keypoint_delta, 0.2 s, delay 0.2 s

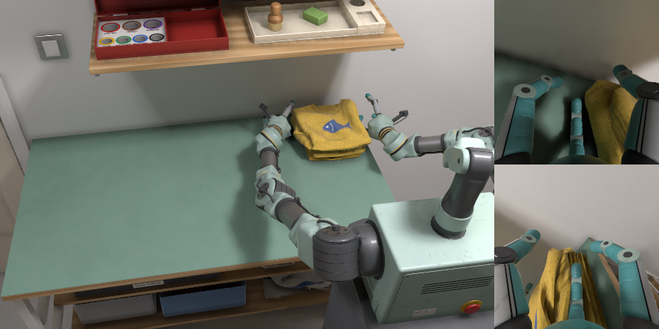R 439 1131 1411, -22 21 95, 9 98 -19, 67, tips 0 -68 146, 28 16 147, -21 12 147. L 141 1170 1429, 27 33 91, 45 -87 19, 67, tips 0 68 147, 28 -16 147, -21 -12 147. Base. Camera 1993, 1 70 71, 100 -1 0

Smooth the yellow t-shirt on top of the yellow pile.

R500500500501504499500496501t500500500i501500500m500500500 L512499501497504498501496500t500500501i500500500m500500500 B500500500
